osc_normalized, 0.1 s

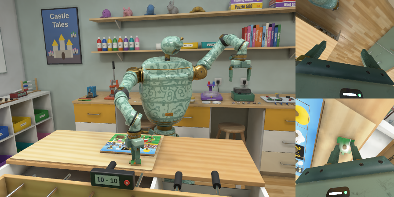R 657 -303 29, 0 1 -100, 95 31 0, 34. L 354 415 359, 0 0 -100, 0 100 0, 110. Base. Camera 1667 -394 555, -97 15 -21, 16 99 -2

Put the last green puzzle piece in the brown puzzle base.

[0.002, 0.002, -0.005, 0.001, 0.002, -0.013, 0.99, 0.000, 0.000, 0.000, 0.000, 0.000, 0.000, -1.00, 0.000, 0.000, 0.000]
